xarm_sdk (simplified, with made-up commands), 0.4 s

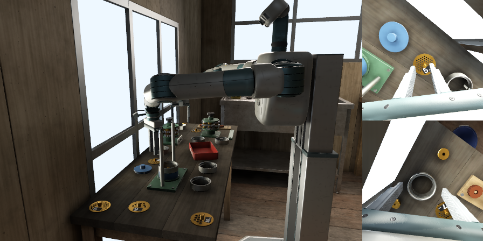R 570 -738 858, -1 0 -100, -96 -26 1, 106. L 623 -64 861, 0 1 -100, 61 -80 -1, 38. Base. Camera 324 1200 1323, 12 -97 -23, -99 -12 -1
right.set_servo_cartesian([569.5, -737.8, 857.6, 179.7, 0.1, -74.8])
right.set_gripper_position(707)
left.set_servo_cartesian([622.9, -64.2, 860.8, -179.6, -0.1, 37.3])
left.set_gripper_position(251)
base.move(0.0, 0.0, 0.0)

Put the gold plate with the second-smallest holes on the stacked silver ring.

right.set_servo_cartesian([569.7, -737.3, 857.8, 179.7, 0.1, -74.8])
left.set_servo_cartesian([621.2, -71.7, 857.7, -179.7, -0.1, 37.7])
base.move(-0.1, -0.1, 0.0)
